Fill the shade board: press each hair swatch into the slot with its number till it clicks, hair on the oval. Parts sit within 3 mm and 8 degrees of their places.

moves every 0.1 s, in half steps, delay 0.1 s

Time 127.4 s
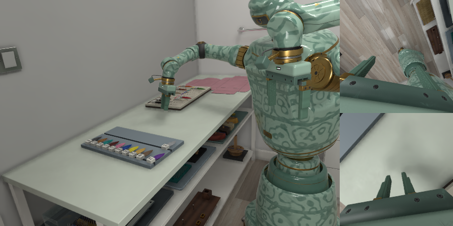C519 R481606560478597489454499589029e534541620 L570562410503600500474501597110e636500389

R500498373499476501500e431480419
R502498374499476501500
R505498374500476500500
R507500374499476499500
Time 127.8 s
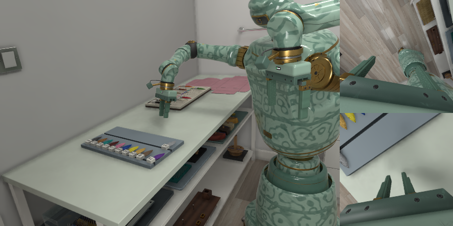C519 R481607533480597486439499579029e520538602 L570562410503600500474501597110e636500389

R507500374497476500500
R510500374499478501500
R512498376499478501500
R511498384499478501500
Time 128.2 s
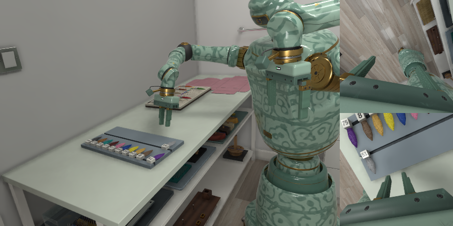C519 R483607506483597482427500568029e512538581 L570562410503600500474501597110e637500389

R510498397499480501500
R506498425499486501500
R504498455499492501500
R501498480
